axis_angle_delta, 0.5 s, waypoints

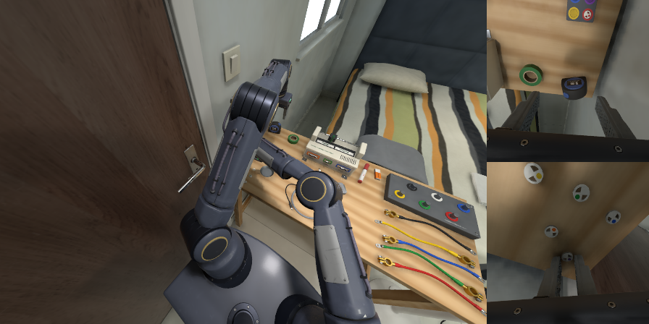R 352 368 16, -22 26 -94, -77 -64 0, 17. L 646 340 196, 26 4 -97, -13 99 0, 74. Camera 32 49 665, 48 39 -79, 63 -78 0

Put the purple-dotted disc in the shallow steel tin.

right position: -0.1 0.0 0.1; rotation: 0.21 -0.24 0.95 0.5; gripper: 1.0
left position: 0.0 0.0 0.0; rotation: 0.46 -0.73 -0.51 0.3
